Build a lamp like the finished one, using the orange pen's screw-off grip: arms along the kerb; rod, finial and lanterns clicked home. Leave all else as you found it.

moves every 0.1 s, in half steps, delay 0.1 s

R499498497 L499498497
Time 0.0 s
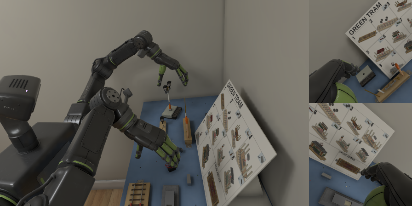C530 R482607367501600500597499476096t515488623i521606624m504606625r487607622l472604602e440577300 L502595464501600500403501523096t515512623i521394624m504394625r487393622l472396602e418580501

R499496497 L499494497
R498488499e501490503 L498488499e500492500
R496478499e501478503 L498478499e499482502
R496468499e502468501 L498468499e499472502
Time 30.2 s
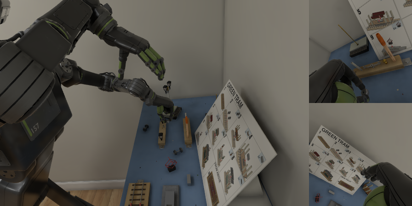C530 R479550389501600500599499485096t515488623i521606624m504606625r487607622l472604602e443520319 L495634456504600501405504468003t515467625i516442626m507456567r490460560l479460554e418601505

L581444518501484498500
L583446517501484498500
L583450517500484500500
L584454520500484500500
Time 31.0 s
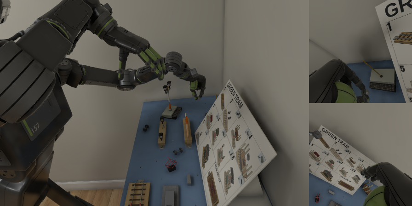C530 R479550389501600500599499485096t515488623i521606624m504606625r487607622l472604602e443520319 L534614465503600502416503446003t515467625i516442626m507456566r490459559l479460553e447594488

L581478518502490496500
L568490516502492496500
L544504511
L521512506
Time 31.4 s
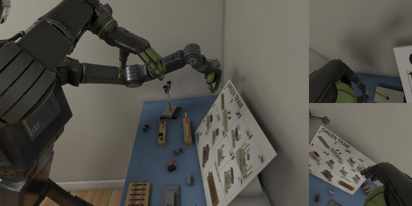C530 R479550389501600500599499485096t515488623i521606624m504606625r487607622l472604602e443520319 L551610469503600502420503440003t515467625i516442626m507456566r490459559l479460553e458586476

L505510503501498498500
hold
hold
hold
L498502499
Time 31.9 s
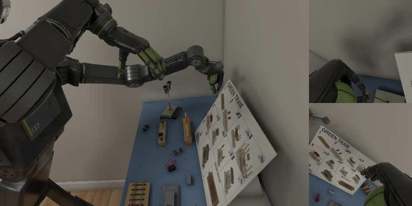C530 R479550389501600500599499485096t515488623i521606624m504606625r487607622l472604602e443520319 L553612469503600502421504439003t515467625i516442626m507456566r490459559l479460553e459585474

L498506499
L498506499
L496506498
L496506498
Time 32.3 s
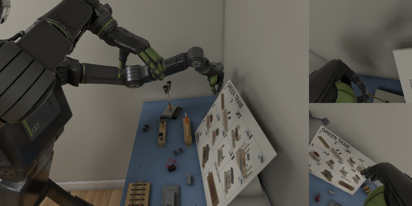C530 R479550389501600500599499485096t515488623i521606624m504606625r487607622l472604602e443520319 L553614470503600503421504439003t515467625i516442626m507456566r490459559l479460553e459585474

L496504498
hold
hold
hold
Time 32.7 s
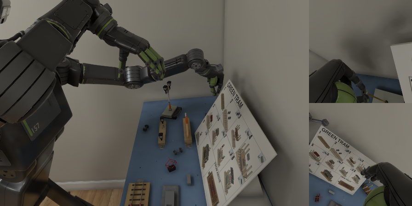C530 R479550389501600500599499485096t515488623i521606624m504606625r487607622l472604602e443520319 L553615469503600503421504439003t515467625i516442626m507456566r490459559l479460553e459586474

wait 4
L496506498
L496518498499500497500
L496522500492500494500
L495522502486500488500
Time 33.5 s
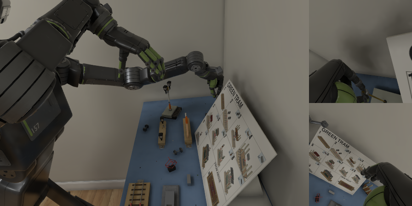C530 R479550389501600500599499485096t515488623i521606624m504606625r487607622l472604602e443520319 L553618469505600501421505439003t515467625i516442626m507456566r490459559l479460553e458588474

L495528502479500483500
L494534504476502481500
L494536504474502480500
L495534502474500480500e464530527
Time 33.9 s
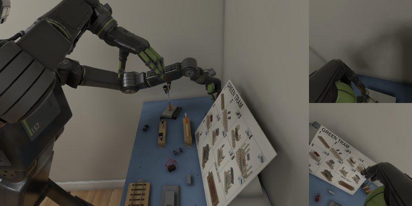C530 R479550389501600500599499485096t515488623i521606624m504606625r487607622l472604602e443520319 L552626470517597485421504439003t515467625i516442626m507456566r490459559l479460553e452594479

L496530500479500483500
L496526500486500488500
L496532498
L496540498
